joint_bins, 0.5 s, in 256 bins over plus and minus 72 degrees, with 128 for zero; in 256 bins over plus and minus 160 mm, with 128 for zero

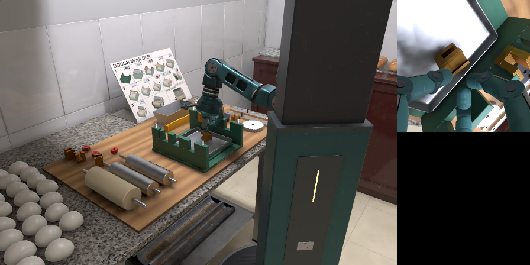R joints -54 -1 113 17 -106 82, 292 253 102, 45 -4 -89, 81 -41 42, 16, tips 0 -25 152, 11 6 152, -11 6 152. Torso joints 732. Base. Camera -877 320 644, 90 -2 -44, -3 -100 -1

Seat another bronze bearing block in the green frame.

135 133 122 132 138 161 29 128 128 128 128 128 128 128 128 128 128 128 128 128
